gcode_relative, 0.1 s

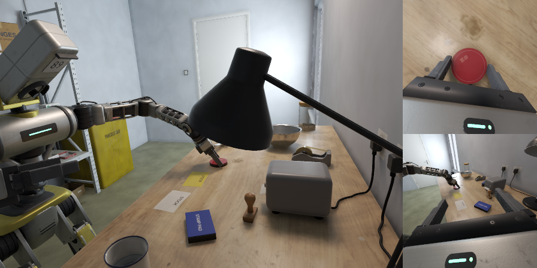R 430 -197 265, 42 90 -7, 90 -40 17, 110. L 544 462 20, 47 23 -85, 44 -90 0, 81. Camera 851 -514 428, -35 90 -26, 94 34 -8

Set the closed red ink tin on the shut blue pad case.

T2 G91 G1 X0.1 Y-4.1 Z10.0 A0.0 B0.0 C-0.5 S76.0
